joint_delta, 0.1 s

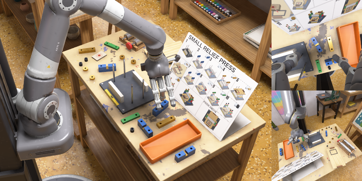R joints -46 23 -31 113 3 49 81, 544 163 157, 10 1 -99, 4 -100 0, 100, tips 0 -63 176, 30 125 157, 0 60 178, -30 125 157. Torso joints 779. Base. Camera 237 -964 1305, 13 69 -71, 98 -18 0

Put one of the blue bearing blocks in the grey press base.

R448540448499532479700501t500500500i500500500m500500500r500500500
